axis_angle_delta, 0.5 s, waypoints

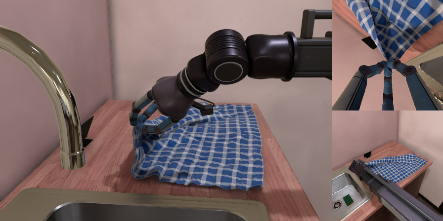R 506 -563 139, 18 -76 -62, 84 45 -30, 2, tips 0 -8 148, 8 4 148, -8 6 149. Camera 896 -37 369, -63 -71 -30, -75 66 -1

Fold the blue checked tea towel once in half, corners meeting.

position: -6.8 9.5 -1.0; rotation: 0.12 0.85 -0.52 20.4; gripper: 0.0; thumb: 0.0 1.2 -0.6; index: -1.4 -0.8 -0.8; middle: 1.5 -1.0 -1.0
